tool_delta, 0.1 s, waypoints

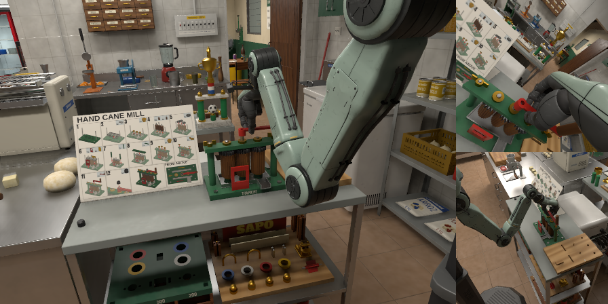R 58 326 973, 6 100 6, -22 -4 97, 12, tips 20 42 148, 31 73 149, 8 73 149, -14 52 67. Camera 515, -2 39 92, 100 5 0

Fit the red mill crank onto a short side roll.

R500500507501501500489t503527489i498487495m499486493r500499500
